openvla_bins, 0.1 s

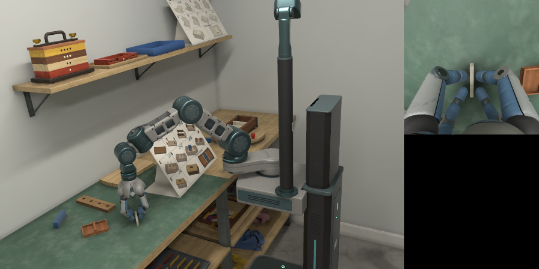R -262 313 1469, 9 93 36, -86 -10 49, 32, tips 0 -26 158, 25 0 157, 0 25 157, -25 0 158. Base. Camera 817, -9 -93 -35

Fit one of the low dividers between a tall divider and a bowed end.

128 129 128 128 128 128 35 128 128 128 128 128 128 128 128 128 128 128 128 128 128 128
